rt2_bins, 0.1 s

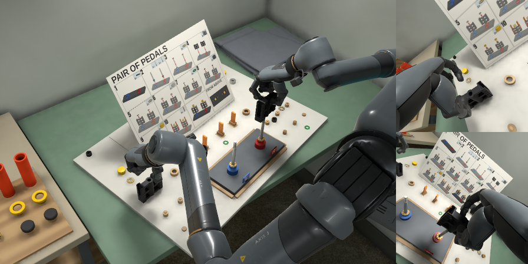R 449 -118 211, -1 7 -100, 100 7 0, 7, tips 17 28 108, 25 59 109, 6 45 63, -14 43 56. L 585 239 104, 0 0 -100, -100 0 0, 19, tips 17 -22 107, 26 -71 109, 6 -44 75, -13 -40 66. Base. Camera -31 740 1045, 46 -54 -71, -76 -66 0

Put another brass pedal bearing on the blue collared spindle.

0 128 128 128 128 128 128 255 128 128 128 128 128 128 128 128 128 128 128 128 128 128 128 128 128 128 202 128 128 128 128 128 128 128 128 128 128 128 128 128 128 128
